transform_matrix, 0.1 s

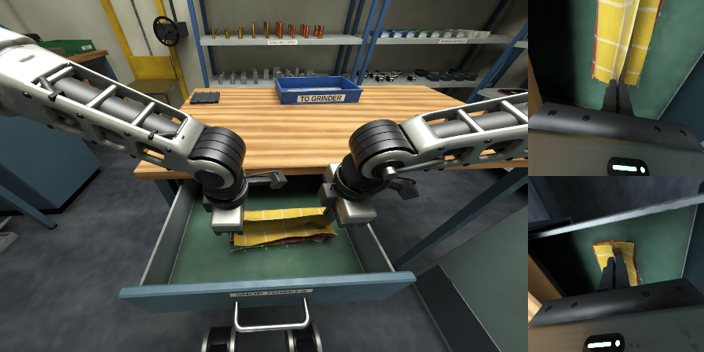R 347 -165 778, 19 0 -98, -98 -2 -19, 3. L 345 46 776, 20 0 -98, -98 3 -20, 3. Base. Head -3 43. Camera 123 -4 1115, 73 -4 -68, -5 -100 0
right matrix: 0.019 -0.981 0.192 0.347 -1.000 -0.021 -0.005 -0.165 0.009 -0.192 -0.981 0.778; gripper: 0.003
left matrix: -0.027 -0.979 0.201 0.345 -1.000 0.028 0.004 0.046 -0.010 -0.201 -0.980 0.776; gripper: 0.003
base: 0.000 0.000 0.000
head: -0.050 0.751

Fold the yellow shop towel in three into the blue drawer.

right matrix: 0.014 -0.973 0.230 0.339 -1.000 -0.015 -0.003 -0.165 0.007 -0.230 -0.973 0.769
left matrix: -0.027 -0.968 0.248 0.335 -1.000 0.028 0.001 0.046 -0.008 -0.248 -0.969 0.766; gripper: 0.001
head: -0.047 0.751
